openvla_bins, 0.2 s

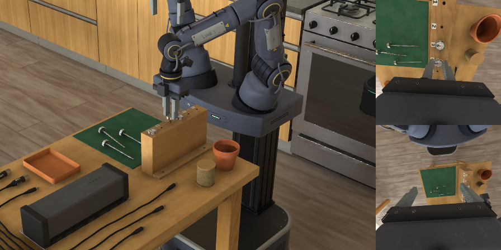R -69 -364 2076, -2 87 49, 73 35 -59, 110. L -53 -37 1959, -2 87 49, 74 34 -57, 24. Camera 1928, 2 -87 -49

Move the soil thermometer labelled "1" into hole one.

128 128 128 128 128 128 255 129 109 117 128 128 128 0
